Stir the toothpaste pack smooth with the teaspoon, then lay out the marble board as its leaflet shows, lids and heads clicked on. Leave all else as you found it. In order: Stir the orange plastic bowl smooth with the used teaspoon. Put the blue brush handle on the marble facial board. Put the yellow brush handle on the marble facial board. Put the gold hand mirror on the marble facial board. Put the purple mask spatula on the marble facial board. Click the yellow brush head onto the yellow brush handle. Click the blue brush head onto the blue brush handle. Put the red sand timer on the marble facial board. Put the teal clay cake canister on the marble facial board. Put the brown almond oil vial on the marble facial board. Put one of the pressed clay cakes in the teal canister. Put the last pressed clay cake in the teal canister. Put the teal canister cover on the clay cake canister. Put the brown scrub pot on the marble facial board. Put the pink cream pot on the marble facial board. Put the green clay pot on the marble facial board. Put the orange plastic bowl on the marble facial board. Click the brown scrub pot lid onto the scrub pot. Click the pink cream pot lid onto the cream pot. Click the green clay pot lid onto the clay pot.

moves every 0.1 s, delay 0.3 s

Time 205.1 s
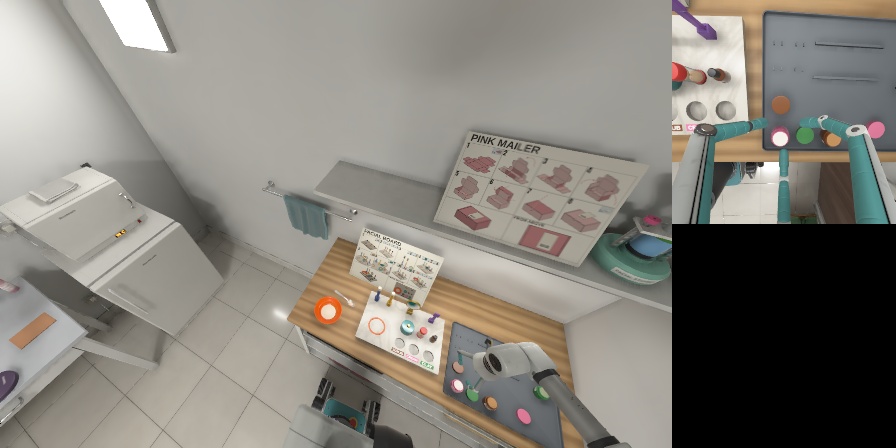C549 R630763284507600504554500416055t500466699i529517700m471517700e641663201

R536535462499528504500
R524538475499522503500
R513533486499516502500
R505520494499509501500
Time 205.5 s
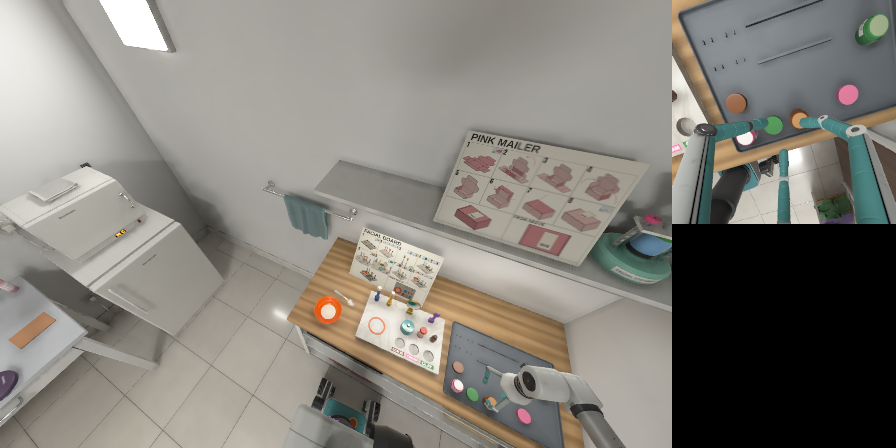C549 R645766269503600501524500403055t500466699i529517700m471517700e637662186

hold
R499502498500502500500
hold
hold
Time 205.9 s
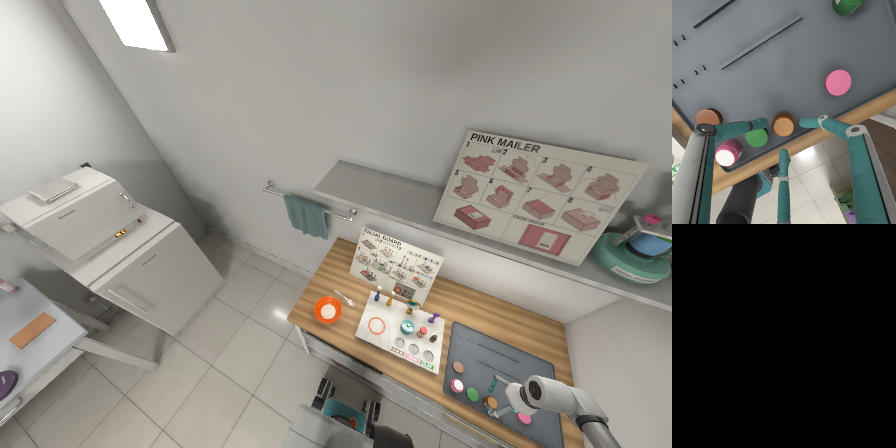C549 R650776264500600499507499400055t500466699i529517700m471517700e636663185

hold
R498505501
R498512501501499499500
R498519501
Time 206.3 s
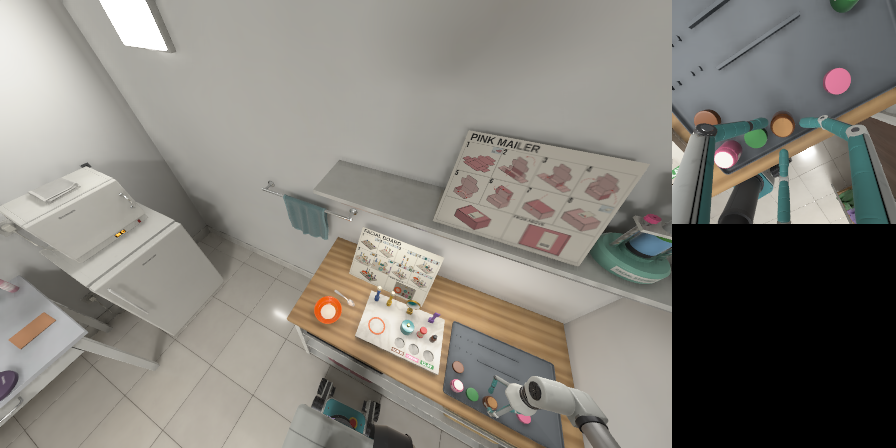C549 R650777264500600499506499400055t500466699i529517700m471517700e636663186

R498522500
R499518500
R499513500
hold
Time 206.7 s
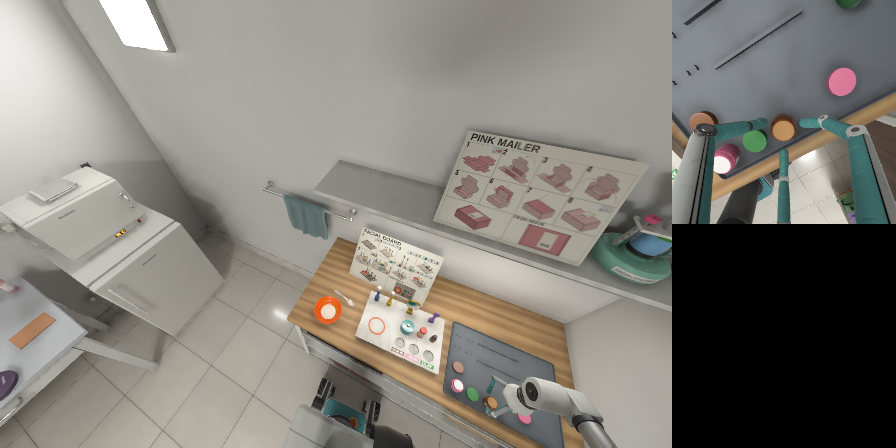C549 R650781264500600500506500400055t500466699i529517700m471517700e637663187

hold
hold
Rt500502500i498498500m503499500
Rt500504500i496497500m505497500
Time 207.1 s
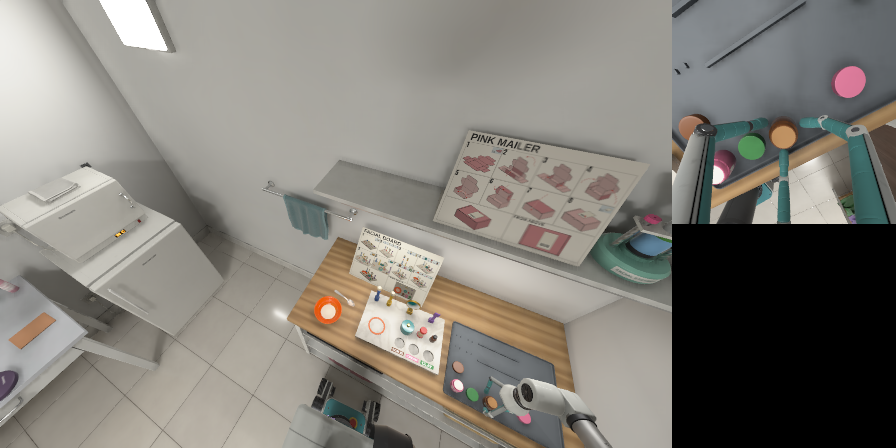C549 R650786264500600500506500400055t500466699i529517700m471517700e638664189

Rt500504500i496497500
Rt500504500i495498500m505497500
Rt500504500i496498500m505497500
Rt500504500i496498500m505497500
Rt500499500i499500500m501500500
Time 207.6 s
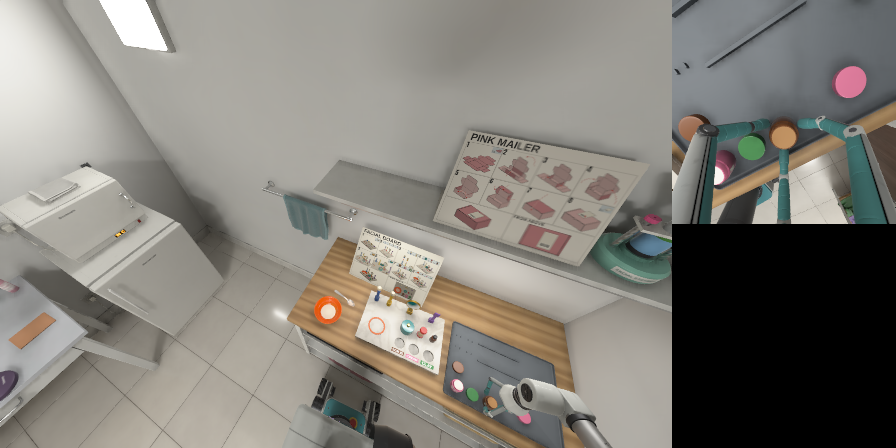C549 R650786264501600500507500400046t500469699i526515700m475514700e638664190

Rt500504499i493496498m507496498
Rt500510497i486492495m513492495
Rt500515496i482490494m518489493
Rm518490494
Rt500513497
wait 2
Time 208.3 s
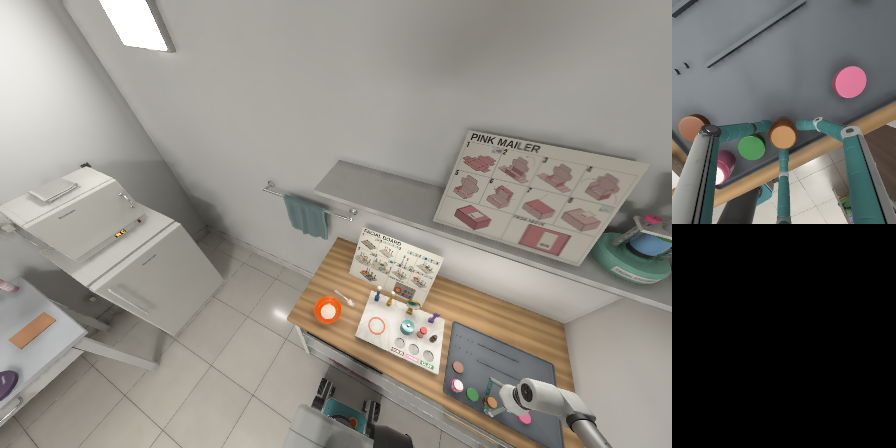C549 R650786264501600500506500400038t500473699i522513699m479512699e638664190

R498491500
R497482501
R490466505
R481455511
R466456521
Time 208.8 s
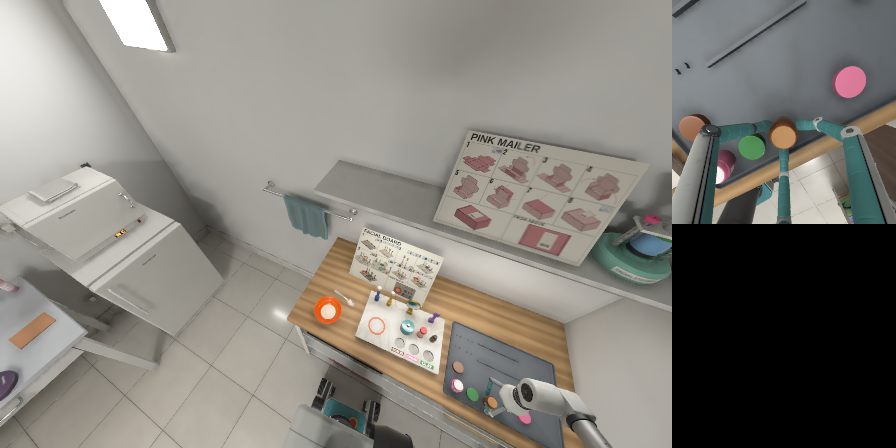C549 R650785264501600500507500400038t500473699i522513699m479512699e638664189

R453466530
R444480538499500501500
R439490541
R437496542e514503550
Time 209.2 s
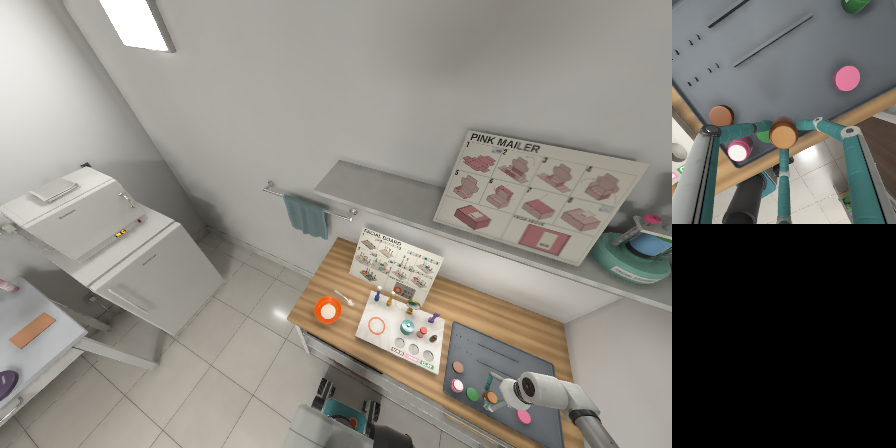C549 R644773268501600501506501400038t500473699i522513699m479512699e637663187

R436498542m516489495e511503555
R436498542e510500559
R436498542
R436499541
